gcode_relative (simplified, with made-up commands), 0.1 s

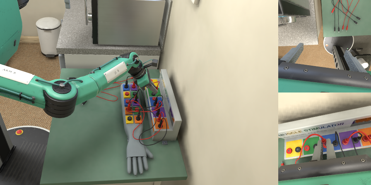R 771 93 143, 63 15 -76, 22 -98 0, 10. L 321 328 411, 0 0 -100, 0 -100 0, 110. Camera 731 -821 931, -2 74 -67, 99 12 10

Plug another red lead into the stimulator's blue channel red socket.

T1 G91 G1 X-0.1 Y0.1 Z-0.9 A0.0 B0.0 C0.0 S0.1
